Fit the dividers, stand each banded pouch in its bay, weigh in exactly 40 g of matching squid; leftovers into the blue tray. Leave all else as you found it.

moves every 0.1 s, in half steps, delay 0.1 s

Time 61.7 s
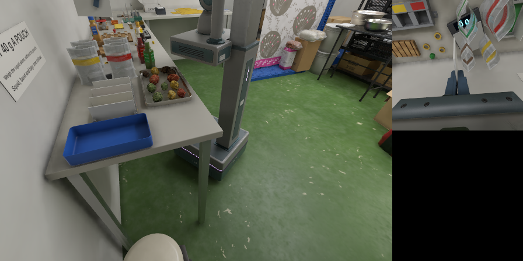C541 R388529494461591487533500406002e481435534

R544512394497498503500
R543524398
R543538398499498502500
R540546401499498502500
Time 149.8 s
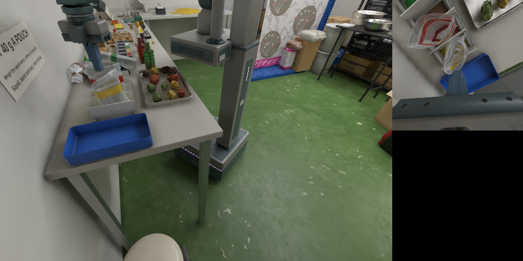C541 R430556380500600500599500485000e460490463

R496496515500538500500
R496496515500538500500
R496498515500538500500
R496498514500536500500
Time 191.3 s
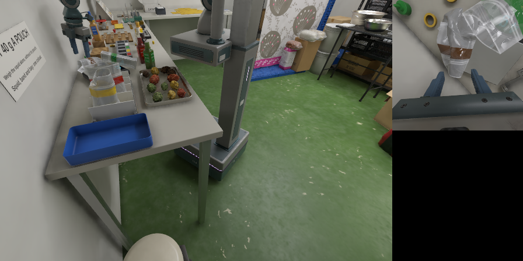C541 R361577474483599501594517471056e437479518

R503510490510530511500
R502506494506520508500
hold
hold
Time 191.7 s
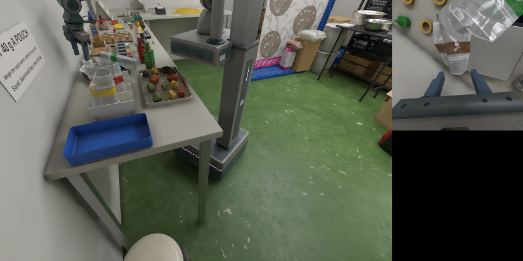C541 R362579473477597510586525456056e439478509

hold
hold
hold
hold
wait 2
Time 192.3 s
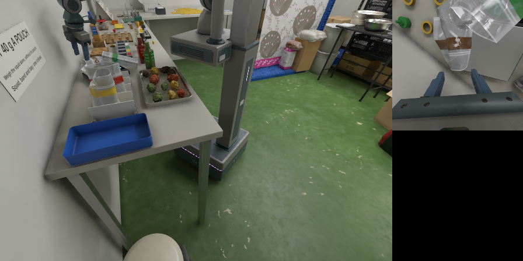C541 R362579473477597510586525456056e439478509

hold
hold
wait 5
R503520519500500500506
R505542536
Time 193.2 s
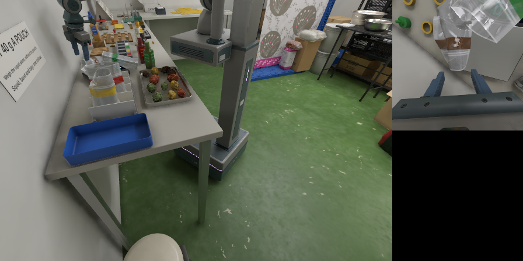C541 R362579473477597510586525456056e439478509

R499560535
R491558518
R493540504
hold
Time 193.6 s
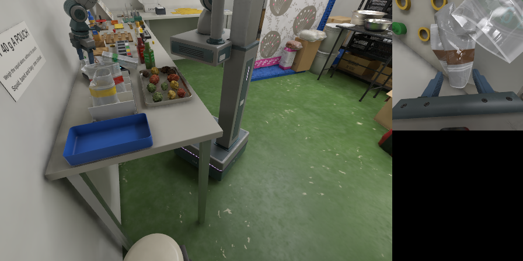C541 R362589479478597510586524456062e436482511

hold
R502498501500500500497
R500500500501500498496
hold
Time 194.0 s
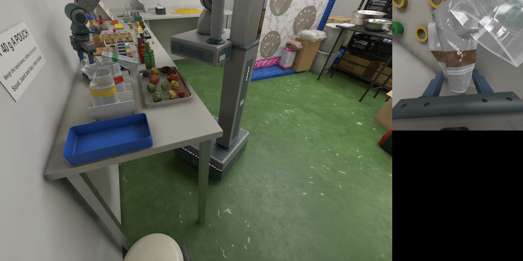C541 R361591479477597510586525456059e436483510

R500500500500500500497
hold
R500500500500500500497
hold
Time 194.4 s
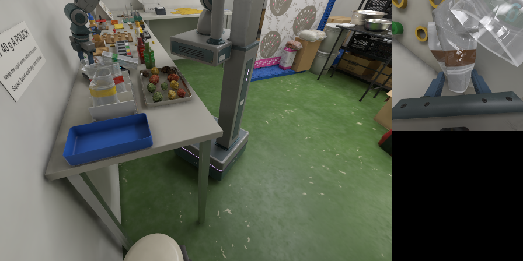C541 R361591479478597510586524456055e436484510

R500498500500500500497
hold
R502500501500500500497
hold
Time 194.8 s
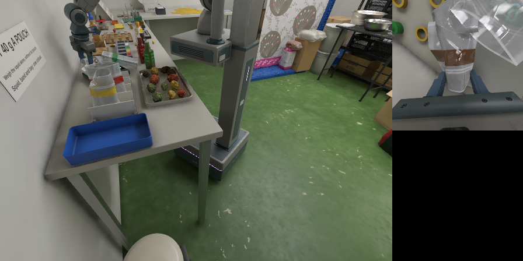C541 R361591478478597510586524456049e436484510

R500500500500500500497
hold
R500500500500500500497
hold
